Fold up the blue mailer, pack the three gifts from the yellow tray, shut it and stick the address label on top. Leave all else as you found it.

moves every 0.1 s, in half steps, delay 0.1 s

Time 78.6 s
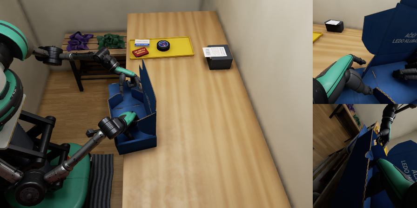C551 R473725402539592503499497600091t509495625i520604624m506599625r490541561l479540556e393709334 L470718444512571431402497480094t516509624i523403627m506398625r490460566l478461560e369712506

Rt506505501i503492502m500498500 L512502402498512500500i502496499
Rt504512502i505493501m500495500r500500498l500500498 L508504396498510502500t502502499i506499499
Rt502511502i506499500m500496500 L503506422t501500500
Rt502505501i506507499m500499500r500500497 L499504470t500499500i510508503m501500500
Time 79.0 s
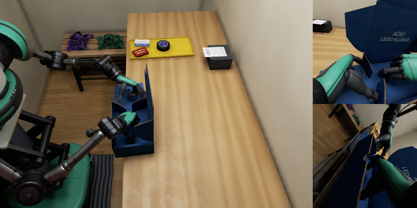C551 R474724401540592503500496600080t513497625i517588627m506596625r490541562l479540556e393709333 L472718429510571430401497483096t520514622i515389621m505397625r490460566l478461560e375714498

Rt502501500m500502500r499500497l500501498 L493504526t501499500i511511504
Rt502499500i506509499m500503500r499501498 L489504570t499500500i511511504m501499500
Rt503498500i506509500r500501500l501500500 L488500596i507508502
Rt503496500m501502500r500500502l501499502 L492492606500504500500t497499501i501497499
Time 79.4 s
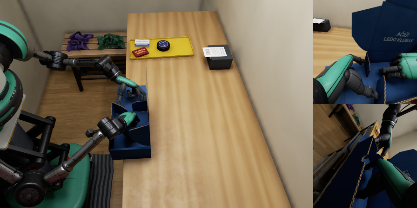C551 R473724401540592503501497600079t512500625i518591626m506597625r490541559l478541553e393709333 L470718437507571430401496486096t521513622i526403627m506397625r490460566l478461560e370712505

Ri506509500r500499503 L490482602t497498501i498493498
Rt502497500i506509499r500499503l500500502 L493476586t496497501i497491498
Rm500501500l500500502 L498484548
Rr500500502 L503498516t498499500
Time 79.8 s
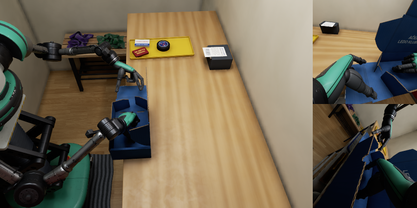C551 R473724401540592504500496600083t513497625i517591627m507599625r490541562l479540556e393709333 L467713456507571430401497487096t517511623i525398626m506396625r490460566l478461560e364707514

Rt502502500i506507499m500499500r500500501
Rt502507501i506505499m500496500r500501498l500500498
Rt502509501i506504499m500495500r500500497
Rt502507501i506505499m500497500
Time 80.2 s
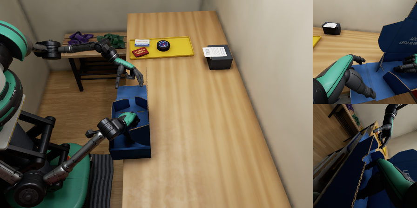C551 R473724401540592503500496600083t513496625i518591627m506597625r490541562l478540556e393709333 L467713456507571430401497487096t515510623i524396625m506396625r490460566l478461560e364707514

Rt502503501i506506500m500500501r500500497l501501498 L506506504
Rt503501500i506507499m500502500
Rt503500500i506508499r500501499
Rt503499500r500500501l500500501
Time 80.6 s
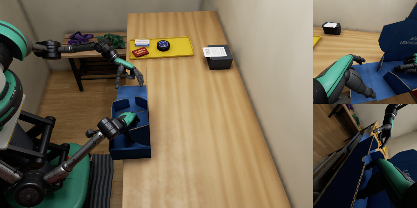C551 R473724401540592503500496600081t512498625i518590627m506597626r490541559l479541554e393709333 L467713457507571430401497487096t515510623i524396625m506396625r490460566l478461560e364707514

Rt503498500m500501500r500500502l500499502
R502534504i506509499m500501500r500500503 Lt500498501i499502501m500502500
R502518504l500499502 L506504498
R500496504m500501500r500500502l500500502 L506506492t500496501
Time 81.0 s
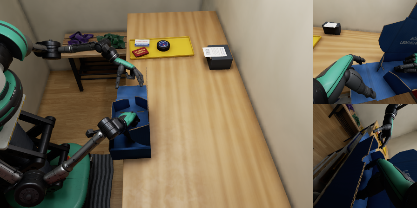C551 R474724401539592503500497600084t514496625i518591626m506599626r490541562l479540556e393709333 L467714457507571430401497487096t515509624i524397625m506397625r490460566l478461560e364707514

R500490504t501498500r500499502 L506508488t500496501m500501500
R500490502t500498500i502504500m500501500r500499504l500499503 L502506488t500485503i500504501m500507501r500500499l501500499
R501492472498504500500i501502500 L501504486t500498500i500500499m500504501r500500501l501500500
R502498440498506500500t500499500l500500502 L501504486t500499499i500501499m500504500r500500501
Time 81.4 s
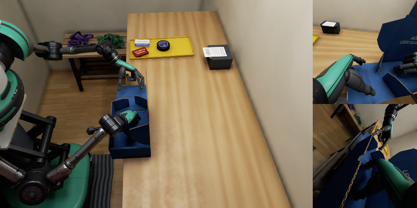C551 R474722400538593500501500600091t515494625i523600625m506600626r491540565l478539559e394708333 L468715454506571430401496487082t515499626i523403627m506402626r490460566l479461559e365708513

R504502450 Lr500500501
R503500482500502500500 Li501497498
Rl501500500 Li501496498
Li501496498
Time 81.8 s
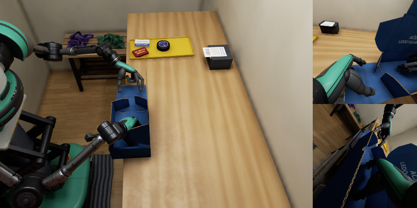C551 R474722393538592499503500600092t515493625i524601625m506600626r490540566l478539559e393707329 L468715453506571430401496487084t515503624i523405627m506403625r490460566l479461560e365708513

R498498496 L498498500t500491501i500495499m500504500r500500499
R498498488 L496498496t500479501i500501500m500510500r500500497l500500498
R499504486 L494500494t500498500i500496498m500502500r500500499l499500500
R498516492 L498502490i500503498r500500501l500500501
